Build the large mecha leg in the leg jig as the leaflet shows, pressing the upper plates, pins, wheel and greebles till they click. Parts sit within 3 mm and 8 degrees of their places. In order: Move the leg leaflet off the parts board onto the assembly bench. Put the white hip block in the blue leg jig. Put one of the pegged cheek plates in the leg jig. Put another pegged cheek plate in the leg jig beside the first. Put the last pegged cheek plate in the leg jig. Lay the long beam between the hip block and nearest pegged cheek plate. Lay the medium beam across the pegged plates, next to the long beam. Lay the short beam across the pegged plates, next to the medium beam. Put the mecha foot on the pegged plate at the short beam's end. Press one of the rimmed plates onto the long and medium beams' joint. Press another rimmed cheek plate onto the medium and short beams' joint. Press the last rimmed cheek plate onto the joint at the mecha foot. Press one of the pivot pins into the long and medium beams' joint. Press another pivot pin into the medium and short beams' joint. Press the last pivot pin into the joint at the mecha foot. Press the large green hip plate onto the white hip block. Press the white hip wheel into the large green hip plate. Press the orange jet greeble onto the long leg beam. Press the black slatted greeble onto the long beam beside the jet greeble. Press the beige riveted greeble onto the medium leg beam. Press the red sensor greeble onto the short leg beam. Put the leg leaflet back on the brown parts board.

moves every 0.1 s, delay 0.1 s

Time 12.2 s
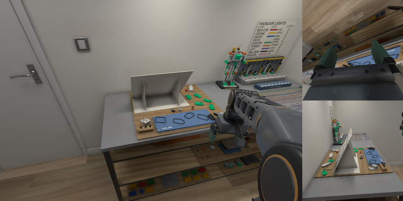C535 R577617341499600500400499506094e550546264

hold
B502500496
B508500485
B515500470
R501501501 B522499456
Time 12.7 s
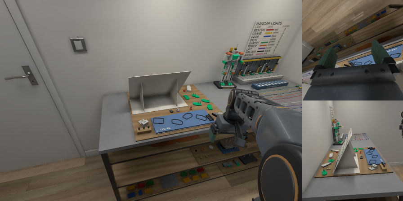C535 R577617341499600500400499506094e550546264

R501500500 B528499445
B533498436
B537498430
R501500500 B537497429
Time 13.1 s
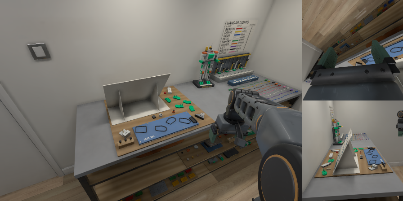C535 R577617341499600500400499506094e550546262

B537498430
B535498435
B531498441
B526498449
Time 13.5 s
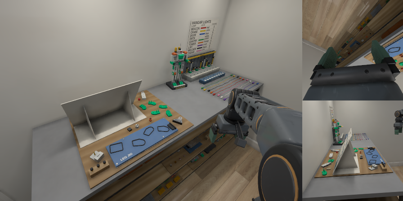C535 R577617341499600499400499506094e550546262

B520499463
B513499478
R499500500 B506500492
B503500505
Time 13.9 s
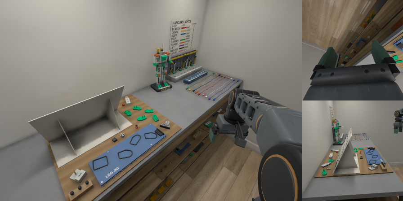C535 R577617341499600500400499506094e550546264

R499500500 B505500517
B510500528
B515500539
R499500501 B519500549
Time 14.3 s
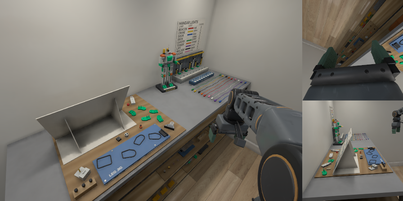C535 R577617341499600500400499506094e551546263

B521501558
B524501565
B527502571
B529502576
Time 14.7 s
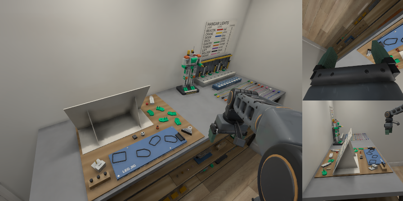C535 R576617342499600500400499506094e551546263

R499500500 B530502579
B530502579
B529502579
B529502576
